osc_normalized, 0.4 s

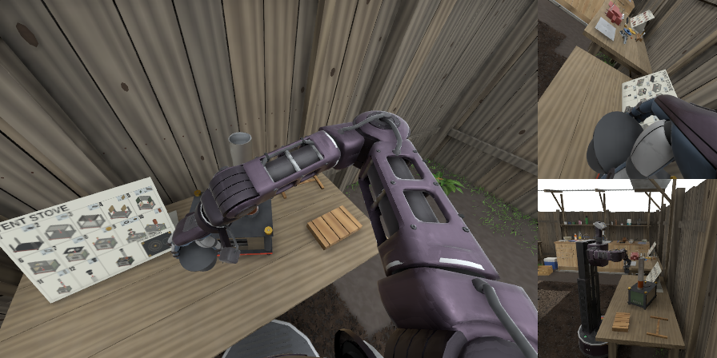R 313 96 1052, 0 1 -100, 16 99 1, 73, tips 12 -3 105, 20 85 105, 6 82 105, -8 36 48, -18 35 43. Base. Head -11 46. Camera 130 -17 1434, 68 -14 -72, -20 -98 0

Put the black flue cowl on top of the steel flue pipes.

[0.132, -0.085, 0.509, -0.005, 0.003, -0.300, -0.45, 0.000, 0.000, 0.000, 0.000, 0.000, 0.000, 0.000, 0.000, 0.000, 0.000, 0.000, 0.000, 0.000, 0.000, 0.000, 0.000, 0.000, 0.000, 0.000, 0.000]
